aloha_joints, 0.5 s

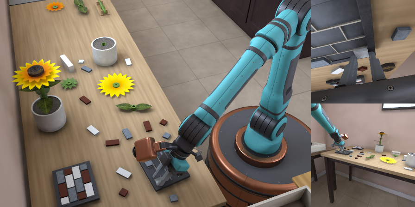R joints -7 1 116 -19 30 30, 752 47 33, 56 -9 -82, 17 99 0, 24. Camera 1146 567 1017, -43 -58 -69, -80 59 0
[-0.119, 0.026, 2.026, -0.324, 0.524, 0.524, 0.22]

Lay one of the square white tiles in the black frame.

[-0.120, 0.025, 2.025, -0.323, 0.527, 0.522, 0.35]
